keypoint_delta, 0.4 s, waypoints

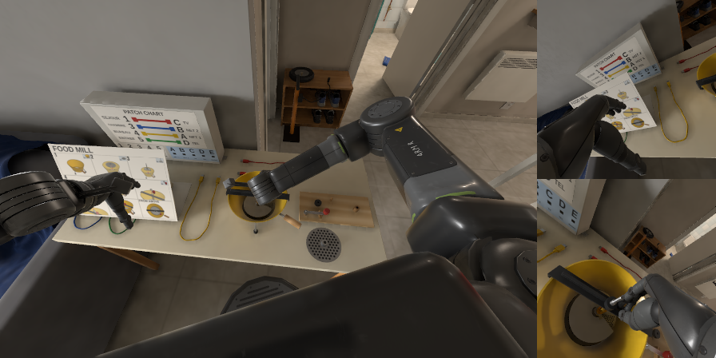R -12 603 375, 0 100 1, 11 -1 99, 1, tips 14 38 125, 24 54 126, 6 54 125, -10 41 61, -22 40 55. L -350 439 239, 0 100 0, 27 0 -96, 96, tips 15 12 123, 21 -106 124, 4 -106 125, -13 -107 122, -28 -104 102. Base. Head -16 54. Camera 1468, 0 81 58, 100 0 0

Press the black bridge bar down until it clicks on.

R502495499501499502500500493t503518494i497489496m500494498r500501498l500501498 L500501502499499500499500500 B500500501
